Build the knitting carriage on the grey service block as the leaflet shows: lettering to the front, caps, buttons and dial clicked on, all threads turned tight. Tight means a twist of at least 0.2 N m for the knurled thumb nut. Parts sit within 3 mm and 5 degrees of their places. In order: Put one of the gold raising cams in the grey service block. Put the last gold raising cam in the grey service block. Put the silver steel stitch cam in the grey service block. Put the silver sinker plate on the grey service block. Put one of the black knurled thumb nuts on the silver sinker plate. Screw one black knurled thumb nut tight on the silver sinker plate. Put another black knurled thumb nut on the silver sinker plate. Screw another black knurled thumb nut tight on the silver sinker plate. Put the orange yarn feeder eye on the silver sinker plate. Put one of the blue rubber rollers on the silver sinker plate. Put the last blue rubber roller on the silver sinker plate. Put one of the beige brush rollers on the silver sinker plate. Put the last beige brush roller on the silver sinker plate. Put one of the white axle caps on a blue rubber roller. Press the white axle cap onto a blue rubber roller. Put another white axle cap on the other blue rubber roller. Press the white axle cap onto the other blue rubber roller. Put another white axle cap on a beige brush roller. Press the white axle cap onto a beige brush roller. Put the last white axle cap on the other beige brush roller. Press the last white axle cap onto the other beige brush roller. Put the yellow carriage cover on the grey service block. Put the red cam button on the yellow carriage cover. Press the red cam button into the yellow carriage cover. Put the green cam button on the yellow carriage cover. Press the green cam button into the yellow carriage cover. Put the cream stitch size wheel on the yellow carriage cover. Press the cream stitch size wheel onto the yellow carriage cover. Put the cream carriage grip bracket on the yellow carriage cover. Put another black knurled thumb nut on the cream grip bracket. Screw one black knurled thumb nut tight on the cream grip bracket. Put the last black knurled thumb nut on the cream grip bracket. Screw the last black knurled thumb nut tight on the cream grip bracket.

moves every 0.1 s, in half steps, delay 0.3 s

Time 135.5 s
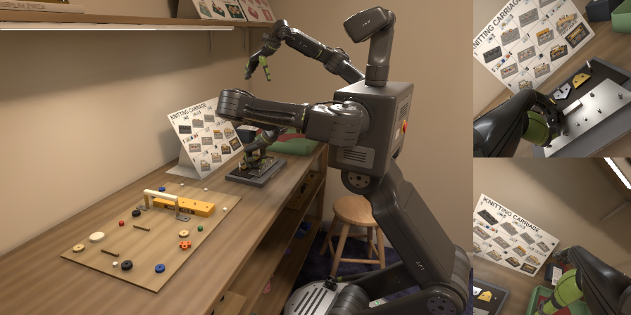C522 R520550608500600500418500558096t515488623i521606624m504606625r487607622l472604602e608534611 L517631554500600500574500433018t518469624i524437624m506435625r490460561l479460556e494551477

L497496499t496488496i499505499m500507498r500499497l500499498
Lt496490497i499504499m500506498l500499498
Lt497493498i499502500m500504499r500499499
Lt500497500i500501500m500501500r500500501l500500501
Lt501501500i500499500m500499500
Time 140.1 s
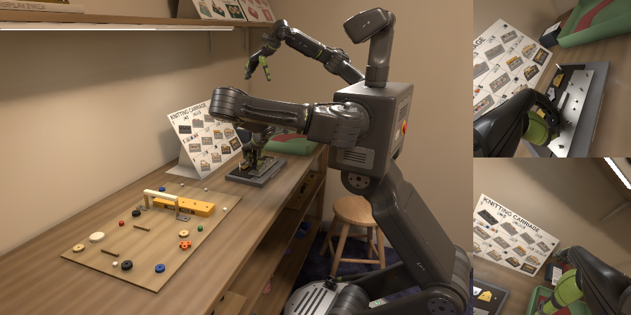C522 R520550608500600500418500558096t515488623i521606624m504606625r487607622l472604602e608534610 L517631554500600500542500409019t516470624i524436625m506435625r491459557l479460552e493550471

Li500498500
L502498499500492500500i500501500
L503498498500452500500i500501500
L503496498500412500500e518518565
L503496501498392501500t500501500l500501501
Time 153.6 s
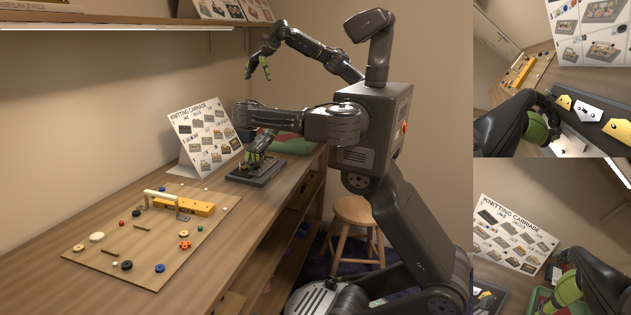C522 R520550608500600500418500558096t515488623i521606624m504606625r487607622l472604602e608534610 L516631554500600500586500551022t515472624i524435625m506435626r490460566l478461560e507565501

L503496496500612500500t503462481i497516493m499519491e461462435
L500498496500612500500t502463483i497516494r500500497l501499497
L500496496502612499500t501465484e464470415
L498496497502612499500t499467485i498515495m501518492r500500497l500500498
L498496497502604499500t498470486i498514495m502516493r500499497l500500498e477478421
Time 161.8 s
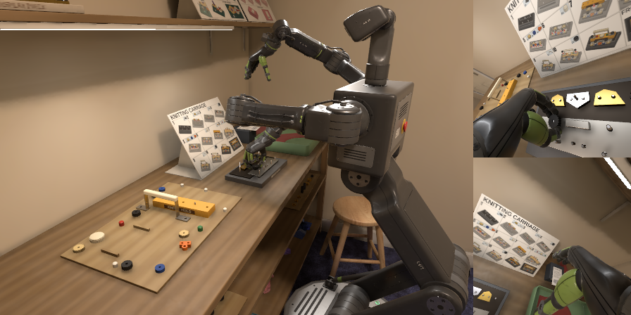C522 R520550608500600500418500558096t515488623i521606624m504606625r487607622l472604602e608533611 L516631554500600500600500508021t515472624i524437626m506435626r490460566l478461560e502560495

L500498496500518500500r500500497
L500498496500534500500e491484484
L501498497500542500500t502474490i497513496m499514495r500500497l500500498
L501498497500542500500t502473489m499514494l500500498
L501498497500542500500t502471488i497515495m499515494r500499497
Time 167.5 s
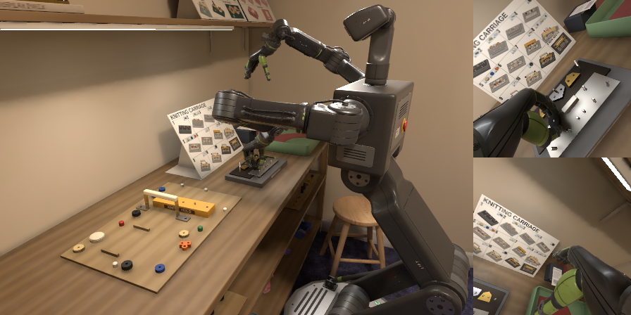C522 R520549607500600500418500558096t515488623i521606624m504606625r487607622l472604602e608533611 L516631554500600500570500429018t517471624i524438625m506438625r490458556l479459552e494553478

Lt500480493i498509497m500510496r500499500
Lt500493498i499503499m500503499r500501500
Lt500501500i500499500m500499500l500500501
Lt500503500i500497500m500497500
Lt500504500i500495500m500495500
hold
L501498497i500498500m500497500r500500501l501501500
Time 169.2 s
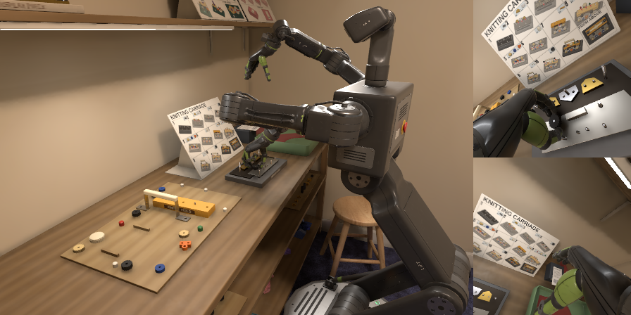C522 R521550608500600500418500558096t515488623i521606624m504606625r487607622l472604602e608534611 L516630554500600500597500478030t516475624i523431626m506431625r490459564l478460557e499557489

hold
hold
hold
hold
L499500498t499496501i500507500m500505500
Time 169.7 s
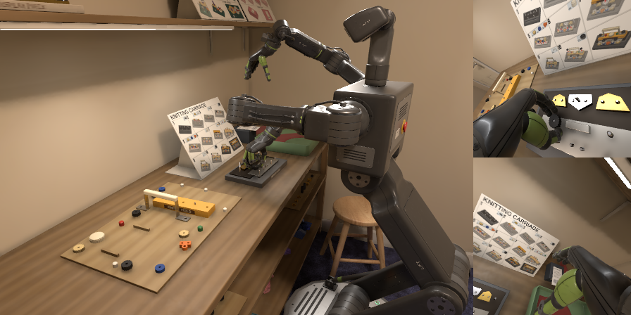C522 R520550608500600500418500558096t515488623i521606624m504606625r487607622l472604602e608534611 L516630554500600500599500517030t516475624i523431626m506431625r490460566l479461559e503561496

L499502498
Li500507499m500505500
L501500497t500499500i500502500
Lt501484495i499508497m500507497r500500498l500500499
Lt503470488i498514495m500513494r500500497l500500497
Lt504464484i497518493m499516492
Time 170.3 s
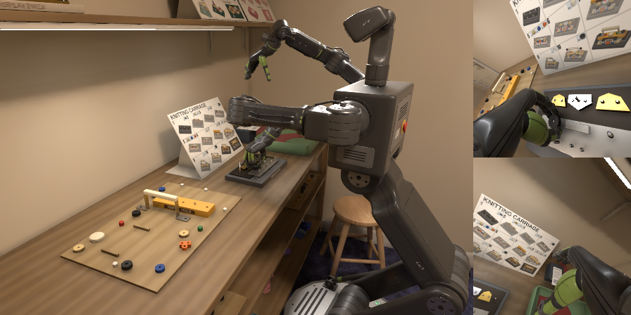C522 R520550608500600500418500558096t515488623i521606624m504606625r487607622l472604602e608534611 L516631554500600500599500516022t515473625i524437626m506435626r490459566l479461560e503561496

L501498497500502500500t504466485r500500497
L500498496500518500500m499517492r500500497l501499498
L500498496500534500500t503468487l501499498
L500498496500542500500t502470487i498516494m500515493r500500497l501499498
L500498496500542500500t500474490i498514495m500512495l500500498e486482476
L501498497500542500500t498475491i498513496m500511496r500500497l500500498
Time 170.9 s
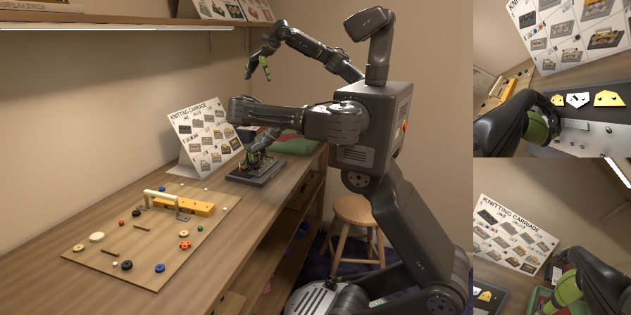C522 R521550608500600500418500558096t515488623i521606624m504606625r487607622l472604602e608534611 L516631554500600500600500507017t517469624i523438625m505436625r490460562l479460556e503561495

L501498497502542499500t497476491l500500498
L501498497502542499500t496477492m501510496r500499498l500500498
L500498496500544500500t496478492i499513496l500499498e484488468
L501498497500544500500t495480493i499512496m501509496r499499499
L501498497502540499500i498511496r499499499l500499499
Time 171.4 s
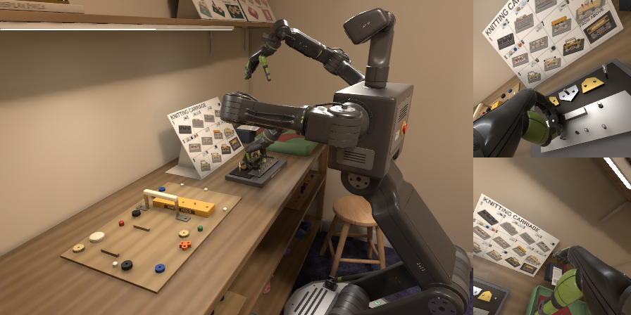C522 R521549608500600500418500558096t515488623i521606624m504606625r487607622l472604602e608534610 L516631554500600500595500468017t519470624i523438626m505437625r490460558l479459553e499557488

L501498497502526499500t495480493
Lt494480493i498510497m500508497r500499499
Lt494479492i498512496m500509496r500499499
Lt494477492i498513496m500510496
Lt495482494i499510497m500508497
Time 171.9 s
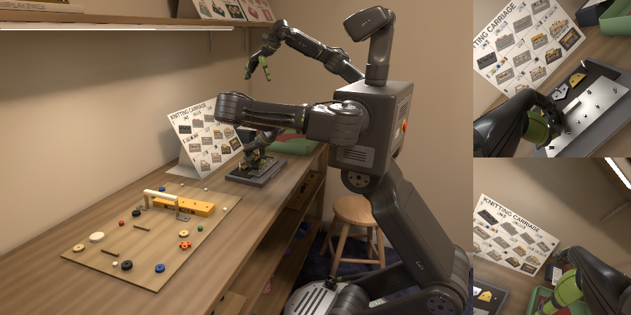C522 R520550608500600500418500558096t515488623i521606624m504606625r487607622l472604602e608534611 L516631554500600500580500440017t519470624i524438625m506437625r490458557l478458551e495555480

Lt498494498i500503499m500503499
Lt500501500i500499500m500499500
Lt500503500i499496500m500497500
Lt499505500i499495500m500495500
Lt497505500i499493500m500494500r500502504l500501504
Lt497503500i500495500m500497500r500501504l500501503
Lt497501500i500498500r500502507l501502506
L501498497500494500500l500501503e506494510
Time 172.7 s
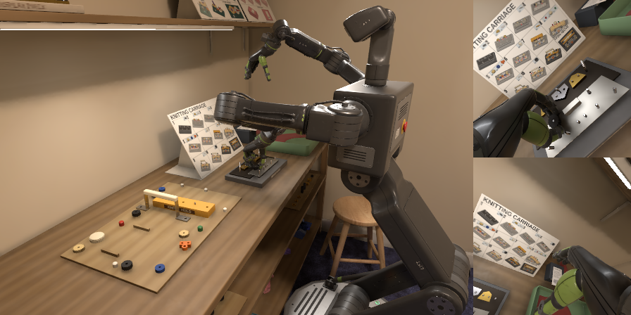C522 R520550608500600500418500558096t515488623i521606624m504606625r487607622l472604602e608534611 L516631554500600500580500440026t519474624i524434626m506433625r490457556l478458551e495555480

L499496498500460500500r500501505l500500503e514502533
L500494500500424500500r500500502l500500502
L503494501498408501500t500499500r500500502e535524570
L502498499498410501500
L503496496499444503500r500500501l501500501
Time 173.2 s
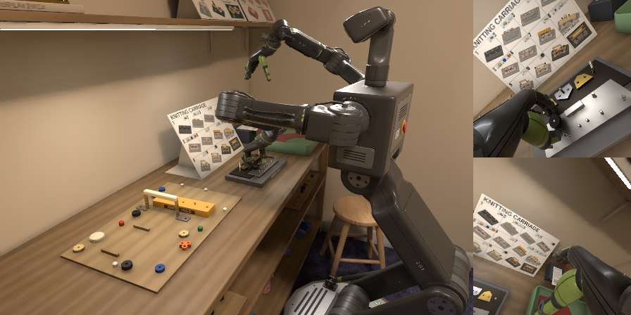C522 R520549607500600500418500558096t515488623i521606624m504606625r487607622l472604602e608534611 L516631554500600500591500458031t515476624i523431626m506431625r490460564l478460557e496555483

hold
L500500496500498500500
Ll500501501
Lt500496500i500506500m500504500
L502500499
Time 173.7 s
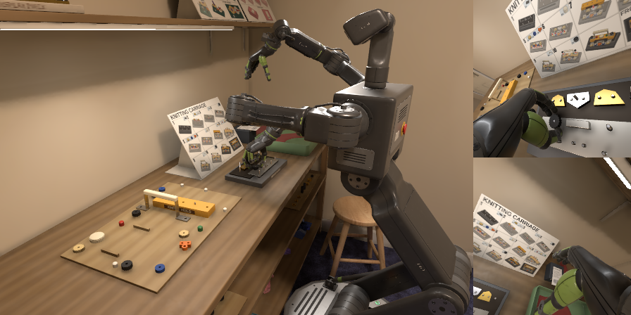C522 R520549608500600500418500558096t515488623i521606624m504606625r487607622l472604602e608534610 L516630554500600500600500507030t515475624i523431626m506431625r490460566l479460559e502559495

L502502499t499496500i500506499m500504500
Lt500501500i500504500m500505500
Li500501500
Lt501491498i500504499m500503499
Lt502475492i498512496m500510495r500500498l500499498
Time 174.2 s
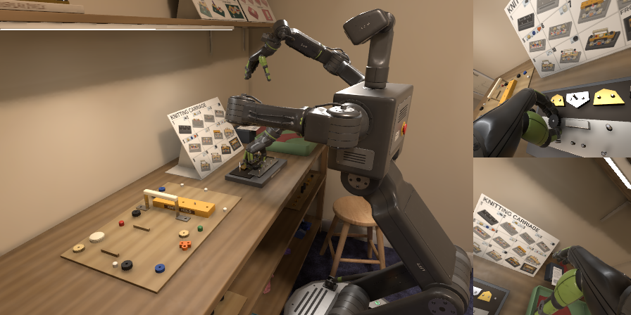C522 R520550608500600500418500558096t515488623i521606624m504606625r487607622l472604602e608535610 L516631554500600500600500507022t515473624i524436625m506434625r490460566l479461560e503560495

Lt504463484i497518493m499516492r500500497l501500497
L501498497500502500500t502471489i498514495m499513494l501499497
L500498496500516500500t502472489i498515495m499515494r500500497l501499497
L500498496500534500500r500500497
L500498496502542499500t501472489l500500498
L501498497502542499500t500470488i497515494r500500497l500500498
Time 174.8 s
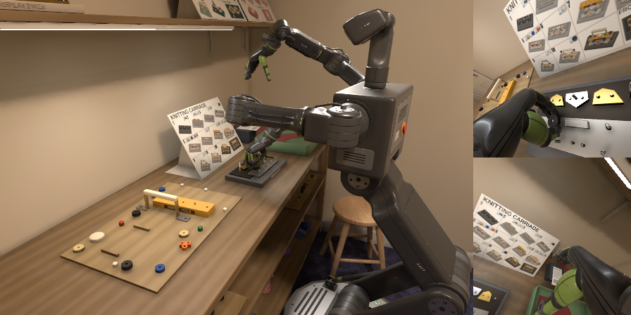C522 R521550608500600500418500558096t515488623i521606624m504606625r487607622l472604602e608535610 L517631554500600500600500505017t516470624i524439625m506436625r490460563l479461557e503560495

L501498497500542500500e487484473
L501498497500544500500t496472488i497515494m500512494r500499497l500499498
L501498497500544500500t494474490i498514495m501510495l500499498
L501498497502542499500t492476491i498513495m501509496r500499498
L501498497502542499500t491477491r500499498l500499498
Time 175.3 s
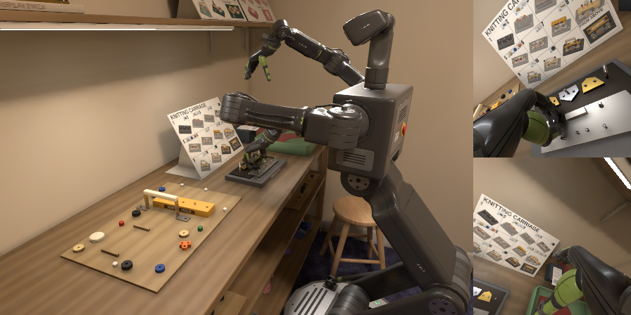C522 R520550608500600500418500558096t515488623i521606624m504606625r487607622l472604602e608535610 L516631554500600500595500467016t522470624i524439625m505439624r490460559l479460553e499557488

L502498499500542500500t490478492e488490470
L502498499500526500500t489478492i498513496m500508497r499499499
L503498501502510499500t490478492r499498500
Lt490478492m500506497
Li497513495r500499500
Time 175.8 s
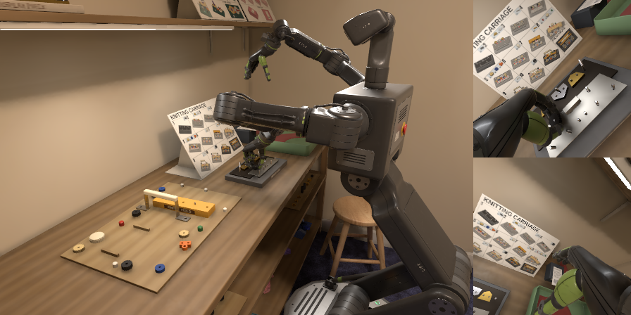C522 R520549607500600500418500558096t515488623i521606624m504606625r487607622l472604602e608535610 L516631553500600499576500435017t521470624i524437625m506439624r490459556l478458551e495555479

Lt495484495i498510497m501505498
Lt498495498i499503499m501502499
Lt501501500i501499500m500499500
Lt500503500i500497500m500497500
Lt500504500i500495500m500495500
Lt497505500i499493500m501494500r500502503l500501504
Lt496503500i499496500m501495501r500501503l500501503
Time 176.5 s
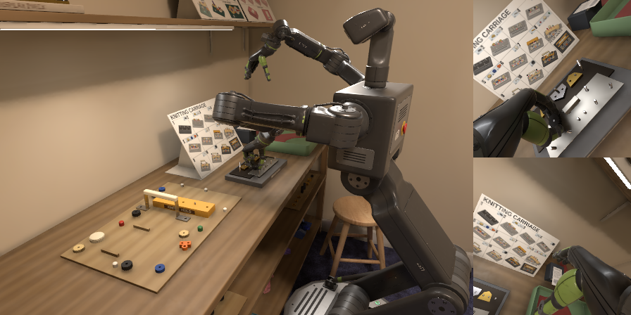C522 R520550607500600500418500558096t515488623i521606624m504606625r487607622l472604602e608534610 L516631554500600500575500434019t520472624i525437626m505438624r490457556l478458551e494554478

Lt496501500m501497501r500502507l501502506
L501498497500492500500r500500504l500501502
L499496498500460500500t499499500r500500503l501502503
L499494498498426501500r500500502l501501503e523512558
L502496499498408501500r500500502
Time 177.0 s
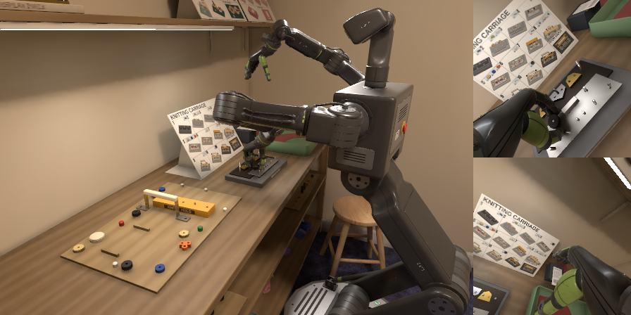C522 R520550608500600500418500558096t515488623i521606624m504606625r487607622l472604602e608534610 L516631554500600500575500433031t516477624i524430626m506431625r490459560l478460554e494554478

L502498499499410503500r500500502e532524565
L501498497499444503500r500500502l500500501
hold
Lr500501501
L501498497500500500500
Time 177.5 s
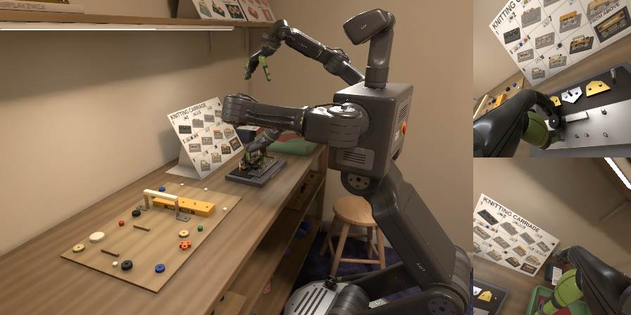C522 R521550608500600500418500558096t515488623i521606624m504606625r487607622l472604602e608534610 L516630554500600500600500490030t515476624i524430626m506430625r490459564l479461559e500559491

Lt500496500i500506500m500505500
L502500499
L501502497t500496500i500506500m500505500
Lt500496500i500505500m500505500
Lt500493498i499504498m500504498
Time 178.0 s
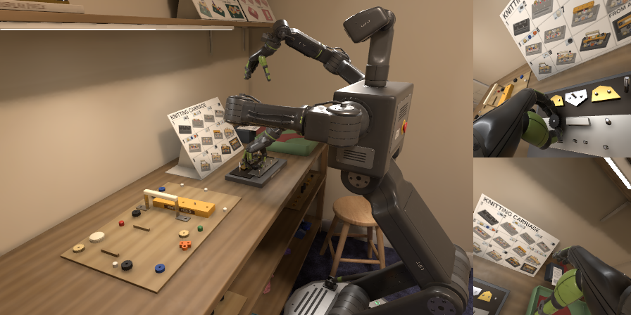C522 R520550607500600500418500558096t515488623i521606624m504606625r487607622l472604602e608534611 L516631554500600500600500499029t515475624i524431626m506431625r490460566l479461559e502559493

Lt502477492i498511496m499511495r500500498l500499498
Lt504464483i497518492m499517491r500500497l501500497
Lt504462481i497519492m499518491l501499497
L499496498502502499500t503469487i498517494m500516493r500500497l501499497
L499496498502518499500t502473490i498515495m500514495r500500497
L499496498500534500500t502474490i498514495m500513495l500500498
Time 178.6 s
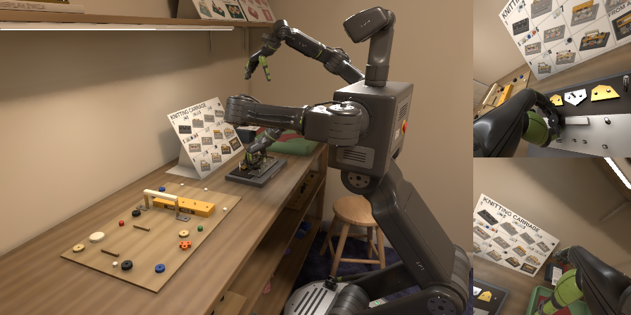C522 R520550608500600500418500558096t515488623i521606624m504606625r487607622l472604602e608534611 L517631554500600500600500499018t516470624i524438625m506436625r490460564l479461558e502560493

L499498498500542500500t501472489i497514495r500500497l500500498
L502498499500544500500
L501498497500542500500r500499497l500499498e486482471
L501498497502542499500t497474490l500499498
L501498497502544499500t495475490r500499498
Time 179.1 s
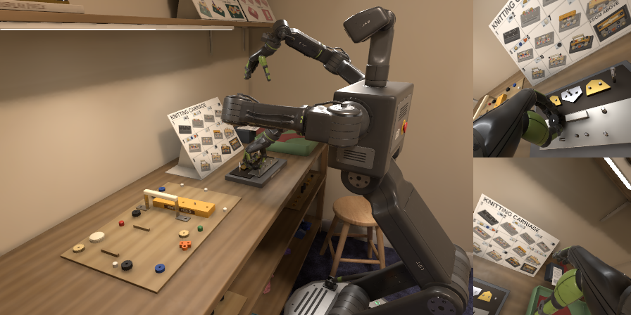C522 R520550607500600500418500558096t515488623i521606624m504606625r487607622l472604602e608534611 L516631554500600500598500478017t519470624i524438625m506437625r490460560l479460554e499558489

L501498497502544499500t493476491i498513496m500511496r500499498l500499499
L501498497500544500500t491477491i498512496m500510496
L503498496500540500500t489477491r499499499
L503498496502526499500t488478491m500509496r499498499
Lt487479492
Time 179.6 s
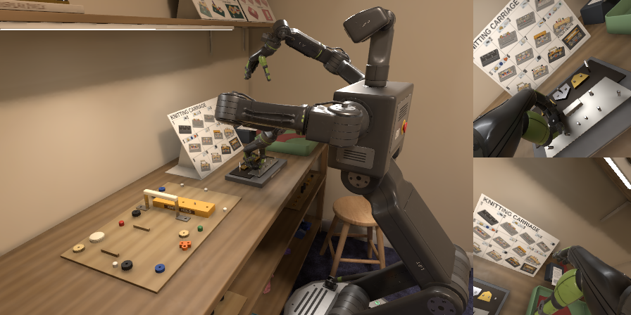C522 R520550608500600500418500558096t515488623i521606624m504606625r487607622l472604602e608534611 L516631554500600500581500442015t523469624i524438625m506438625r490459557l478459551e495555481

L501498497
Lt485478491m501509496
Lt494484495i499509497m501507497
Lt496494499i500503499m500502499
Lt500501500i500499500m500499500
Lt499503500i500497500m500497500
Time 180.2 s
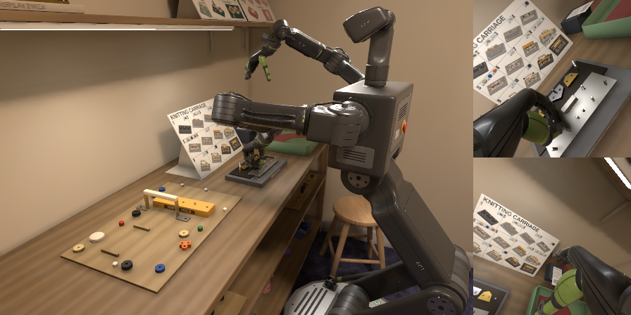C522 R520550608500600500418500558096t515488623i521606624m504606625r487607622l472604602e608534611 L516631554500600500569500428015t523469624i524438625m505438625r490457556l478458551e494555476

Lt499505500i499495500m500495500
Lt494506500i500494500m501494500r500502504l500502504
Lt492505500i500496500m501494500r500501503l500501503
Lt493502500m501497500r500502507l501502506
L502496499500494500500r500500504l501501504
L502496499498464501500t498500501r500500504l500500503e512500534
